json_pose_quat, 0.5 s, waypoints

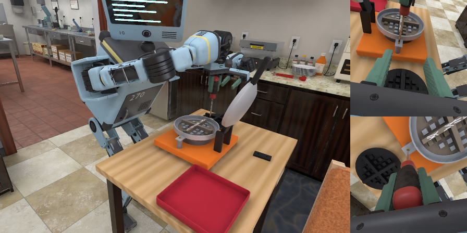R 463 86 235, -2 1 -100, -34 -94 -1, 29. L 455 261 213, -8 -92 -39, -100 9 -1, 50. Base. Camera 877 -756 520, -54 73 -42, 79 61 5
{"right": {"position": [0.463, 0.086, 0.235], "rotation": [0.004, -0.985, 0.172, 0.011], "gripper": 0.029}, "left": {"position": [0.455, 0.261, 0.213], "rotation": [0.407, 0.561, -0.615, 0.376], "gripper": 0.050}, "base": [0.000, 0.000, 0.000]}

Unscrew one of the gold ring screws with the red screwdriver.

{"right": {"position": [0.464, 0.085, 0.237], "rotation": [-0.003, -0.947, -0.320, 0.007], "gripper": 0.000}, "left": {"position": [0.456, 0.261, 0.213]}}
